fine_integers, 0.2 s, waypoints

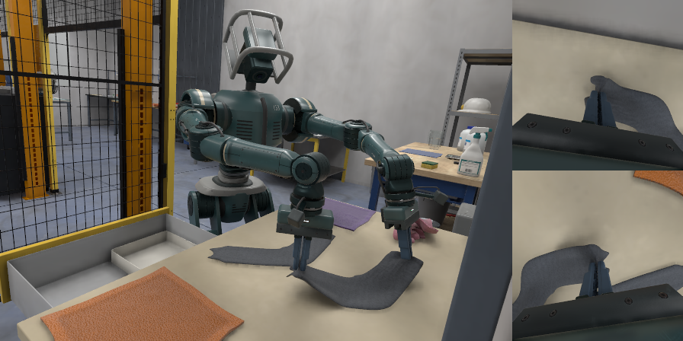R 632 -163 222, 1 0 -100, -60 -80 -1, 4. L 682 119 220, 27 10 -96, 34 -94 0, 3. Base. Camera 1120 -565 568, -85 48 -24, 47 88 8
63223,-16341,22199,-29735,9963,-87,387,68195,11870,22021,-30099,-5330,-4360,345,0,0,0

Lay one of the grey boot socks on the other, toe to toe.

62859,-16411,24197,-29771,9960,14,574,67702,11780,24087,-30072,-5473,-4284,22,-1,1,1
